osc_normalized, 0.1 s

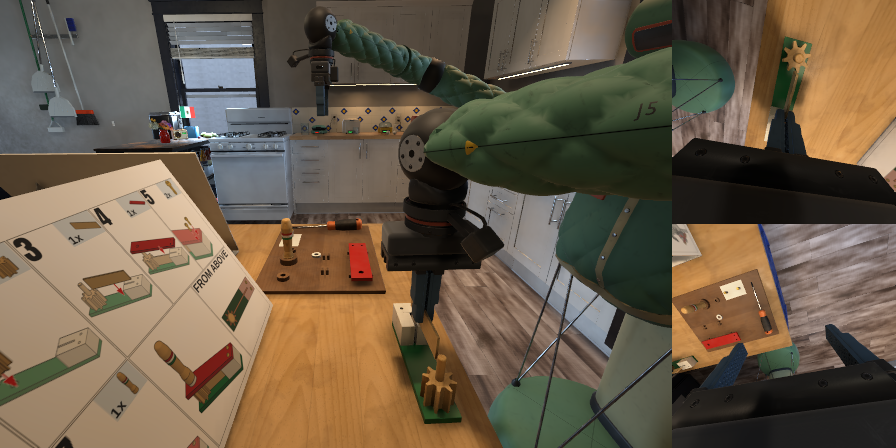R 803 -254 335, 0 0 -100, 0 -100 0, 110. L 620 319 80, 0 0 -100, 100 10 0, 2. Camera 714 663 327, 6 -94 -34, -100 -6 -1

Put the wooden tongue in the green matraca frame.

[0.000, -0.002, 0.000, 0.000, 0.000, 0.000, -1.00, 0.000, 0.000, -0.003, 0.000, 0.000, 0.000, 1.00]
